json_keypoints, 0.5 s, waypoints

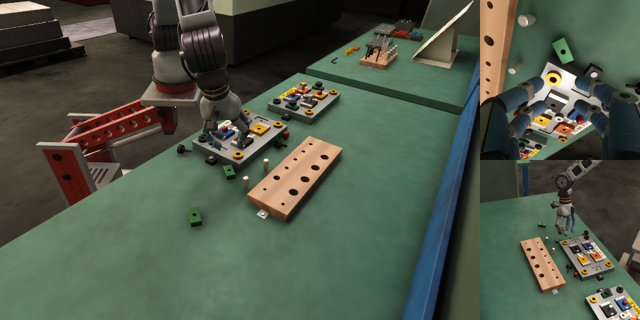R 517 -453 95, 17 22 -96, -98 13 -15, 39, tips 18 -28 147, 18 27 146, -18 27 147, -18 -27 146. Base. Camera 553 -1070 503, -1 79 -61, 100 3 2
{"arm": {"points": [496.2, -479.3, 210.4, 545.7, -456.4, 99.6, 488.0, -448.7, 91.0], "thumb": [18.4, -27.8, 146.6], "index": [18.4, 27.0, 146.3], "middle": [-18.4, 27.0, 146.5], "ring": [-18.4, -27.0, 146.4]}, "base": [0.0, 0.0, 0.000]}

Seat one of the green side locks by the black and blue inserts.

{"arm": {"points": [469.6, -549.2, 212.7, 517.1, -501.2, 101.8, 447.1, -569.8, 86.5], "thumb": [18.4, -48.3, 146.6], "index": [18.4, 48.7, 146.3], "middle": [-18.4, 48.8, 146.6], "ring": [-18.4, -48.8, 146.4]}, "base": [0.1, 0.0, 0.000]}
